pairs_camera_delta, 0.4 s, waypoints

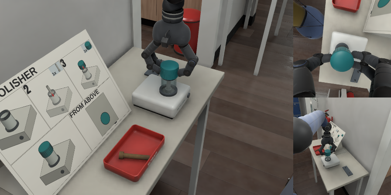R 71 -83 1011, -1 78 62, -93 -23 28, 48, tips 0 -38 163, 15 33 161, -15 33 162. Camera 1566, 0 -78 -63

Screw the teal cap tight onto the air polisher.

position x=+0 y=+1 z=+0 rotation rx=-0.1 ry=-16.1 rz=-13.0 grip=+6 thumb thumb_x=+0 thumb_y=-4 thumb_z=+5 index index_x=+0 index_y=+2 index_z=+5 middle middle_x=+0 middle_y=+3 middle_z=+5
